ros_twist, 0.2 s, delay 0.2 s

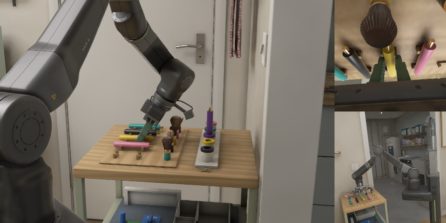R 545 271 25, -34 38 -86, -75 -66 0, 20. Base. Camera -149 -686 416, 62 74 -25, 77 -64 0

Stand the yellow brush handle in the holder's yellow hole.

twist: {linear: {x: 0.001, y: -0.003, z: 0.065}, angular: {x: -0.03, y: -0.01, z: 0.00}}
gripper: {position: 0.000}
cmd_vel: {linear: {x: 0.000, y: 0.000}, angular: {z: 0.00}}
